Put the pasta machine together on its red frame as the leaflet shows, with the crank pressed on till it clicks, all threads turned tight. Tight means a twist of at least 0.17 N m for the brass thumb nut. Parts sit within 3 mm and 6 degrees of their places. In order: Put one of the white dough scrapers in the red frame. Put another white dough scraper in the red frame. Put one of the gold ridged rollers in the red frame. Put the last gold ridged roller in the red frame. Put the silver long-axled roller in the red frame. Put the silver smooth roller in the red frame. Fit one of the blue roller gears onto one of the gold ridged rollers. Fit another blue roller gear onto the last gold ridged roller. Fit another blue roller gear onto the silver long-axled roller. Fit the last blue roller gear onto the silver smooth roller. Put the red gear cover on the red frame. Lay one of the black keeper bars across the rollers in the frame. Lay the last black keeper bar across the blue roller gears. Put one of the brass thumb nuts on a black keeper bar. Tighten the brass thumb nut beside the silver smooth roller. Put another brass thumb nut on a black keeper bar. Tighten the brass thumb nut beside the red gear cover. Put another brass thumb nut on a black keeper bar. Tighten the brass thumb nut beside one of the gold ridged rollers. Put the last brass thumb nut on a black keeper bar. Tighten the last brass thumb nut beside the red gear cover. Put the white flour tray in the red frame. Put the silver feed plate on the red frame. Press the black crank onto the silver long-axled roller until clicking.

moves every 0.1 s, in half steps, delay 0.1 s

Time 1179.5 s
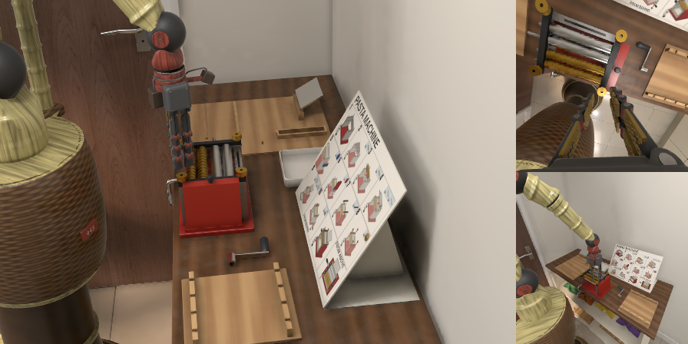C531 R449703609499600498545499411033e378557621

R496494499
hold
Re483522502
Re479528503
Re479530503
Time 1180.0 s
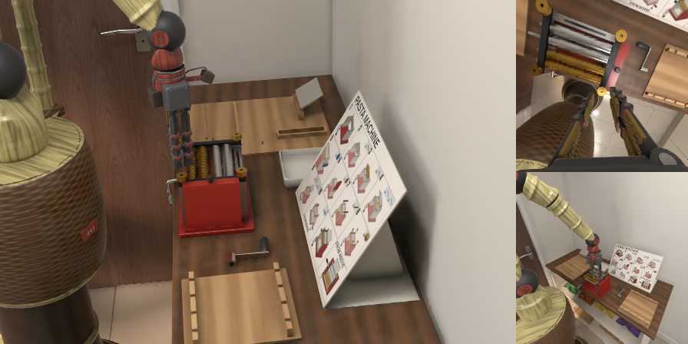C531 R449703609499600498545499411033e376558621

Re481524502
Re481530504
R498496500e479532503
Re479534503
R496496499e479536503
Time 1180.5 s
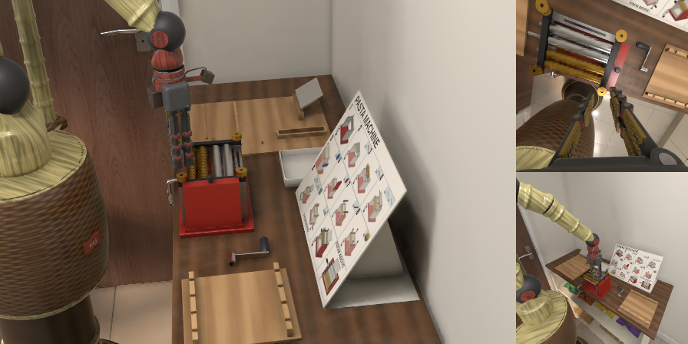C531 R449703609499600498545499411033e369565622

Re479536503
Re481536502
Re483536502
R498498500e485536503
Re487534503
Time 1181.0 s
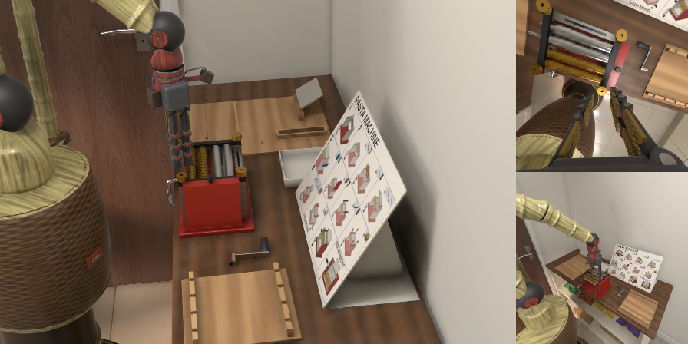C531 R449703609499600498545499411033e363574623

Re489530502
R496498499e492524500
Re496520501
Re498514500
Re502510500
